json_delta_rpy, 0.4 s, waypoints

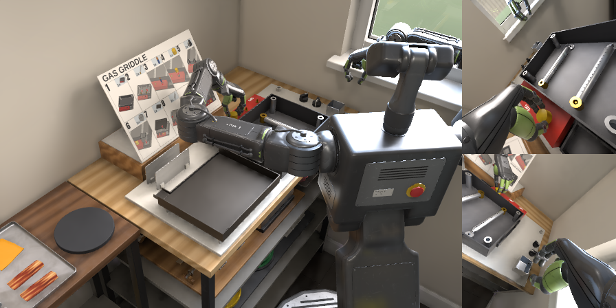R 553 -116 1083, 0 0 -100, 70 71 0, 22, tips 15 28 124, 23 65 126, 7 66 125, -10 40 66, -21 39 59. L 542 322 975, 2 0 -100, -38 93 -1, 23, tips 15 -27 124, 24 -65 126, 6 -65 126, -10 -42 57, -22 -41 51. Base. Camera -820 523 1929, 76 -11 -64, -12 -99 2

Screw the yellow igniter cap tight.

{"right": {"position": {"x": -0.2, "y": -0.1, "z": 0.1}, "thumb": {"thumb_x": 0.0, "thumb_y": 0.1, "thumb_z": 0.0}, "index": {"index_x": 0.0, "index_y": -0.1, "index_z": 0.0}, "middle": {"middle_x": 0.0, "middle_y": -0.2, "middle_z": -0.1}, "ring": {"ring_x": -0.1, "ring_y": 0.1, "ring_z": -0.3}, "little": {"little_x": 0.3, "little_y": 0.0, "little_z": -0.1}}, "left": {"position": {"x": -1.0, "y": -0.2, "z": -0.3}, "rotation": {"roll": 0.0, "pitch": 0.1, "yaw": -6.0}, "grip": 0.08, "thumb": {"thumb_x": -0.2, "thumb_y": -13.1, "thumb_z": -3.7}, "index": {"index_x": -1.3, "index_y": 8.0, "index_z": -2.1}, "middle": {"middle_x": -0.2, "middle_y": 8.4, "middle_z": -3.4}, "ring": {"ring_x": -1.0, "ring_y": -0.9, "ring_z": -0.9}, "little": {"little_x": 0.6, "little_y": 0.8, "little_z": 0.6}}, "base": {"forward": 0.0, "left": 0.1, "turn_left": 0.0}}
